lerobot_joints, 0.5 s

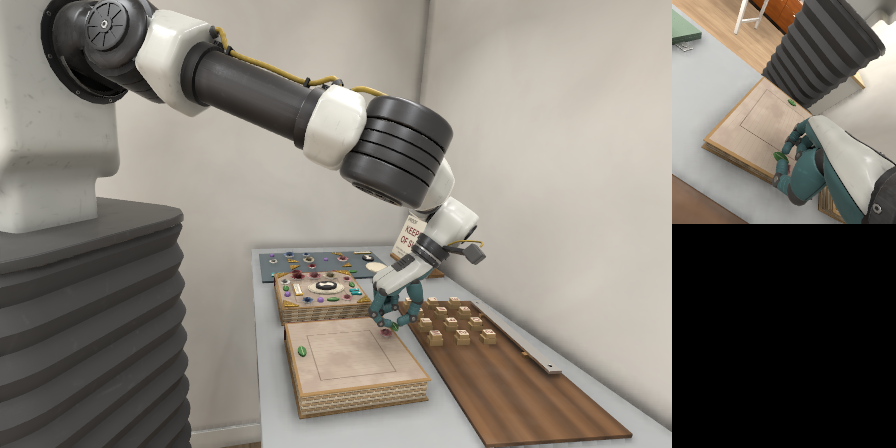R joints -16 73 89 105 -94 -123, 228 -501 71, 0 1 -100, -48 88 0, 3, tips 18 33 107, 19 58 108, 7 45 63, -11 43 56, -22 42 51. Torso joints 462. Base. Camera -375 -548 398, 94 26 -23, 28 -96 5
{"j1.pos": -15.6, "j2.pos": 72.6, "j3.pos": 89.3, "j4.pos": 104.5, "j5.pos": -93.7, "j6.pos": -123.2, "grip.pos": 3, "thumb_x.pos": 18.2, "thumb_y.pos": 33.2, "thumb_z.pos": 106.6, "index_x.pos": 18.8, "index_y.pos": 57.8, "index_z.pos": 108.5, "middle_x.pos": 6.7, "middle_y.pos": 45.0, "middle_z.pos": 63.1, "ring_x.pos": -10.5, "ring_y.pos": 43.4, "ring_z.pos": 56.1, "little_x.pos": -22.0, "little_y.pos": 41.5, "little_z.pos": 51.2, "t1.pos": 462.4, "forward.pos": 0.0, "left.pos": 0.0, "turn_left.pos": 0.0}

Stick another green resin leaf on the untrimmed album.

{"j1.pos": -14.8, "j2.pos": 70.6, "j3.pos": 88.3, "j4.pos": 101.9, "j5.pos": -95.6, "j6.pos": -124.8, "grip.pos": 0, "thumb_x.pos": 18.8, "thumb_y.pos": 38.3, "thumb_z.pos": 103.7, "index_x.pos": 19.7, "index_y.pos": 51.8, "index_z.pos": 105.4, "middle_x.pos": 6.7, "middle_y.pos": 45.0, "middle_z.pos": 64.0, "ring_x.pos": -10.8, "ring_y.pos": 43.6, "ring_z.pos": 55.7, "little_x.pos": -21.5, "little_y.pos": 41.3, "little_z.pos": 50.8, "t1.pos": 462.3, "forward.pos": -0.1, "left.pos": 0.0, "turn_left.pos": 0.0}
